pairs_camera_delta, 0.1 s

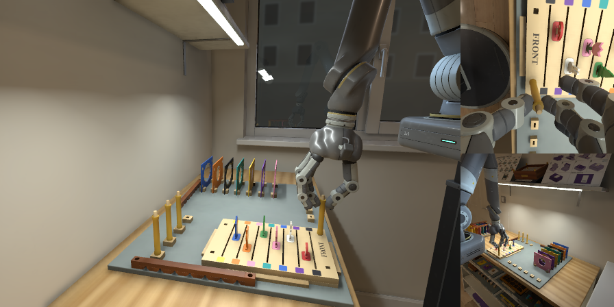R 224 108 607, -11 97 23, -97 -16 18, 7, tips 0 -16 176, 30 37 178, 0 14 180, -30 37 178. Base. Camera 361, 1 -98 -21

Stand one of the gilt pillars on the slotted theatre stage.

position x=+0 y=+2 z=+0 rotation rx=+0.0 ry=-0.1 rz=+0.1 grip=-7 thumb thumb_x=+0 thumb_y=+7 thumb_z=-2 index index_x=+0 index_y=+0 index_z=+0 middle middle_x=+0 middle_y=-14 middle_z=-5 ring ring_x=+0 ring_y=+0 ring_z=+0 | base forward=+0 left=+0 turn_left=+0.0
